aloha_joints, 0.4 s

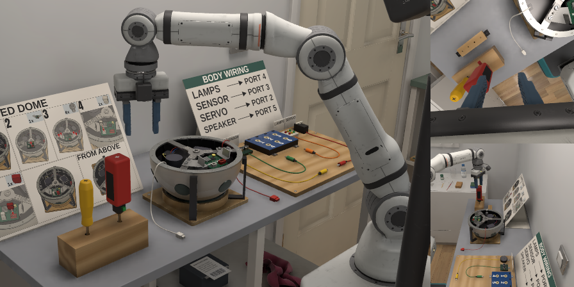R joints -44 24 65 0 90 -107, 472 395 273, 0 0 -100, -49 -87 0, 49. Torso joints 387. Base. Camera -586 1224 795, 65 -65 -38, -70 -72 3
[-0.765, 0.426, 1.138, -0.004, 1.575, -1.863, 0.45, 0.387, 0.000, 0.000, 0.000]

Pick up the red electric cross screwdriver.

[-0.845, 0.565, 0.918, 0.002, 1.646, -2.263, 0.58, 0.388, 0.000, 0.000, 0.000]
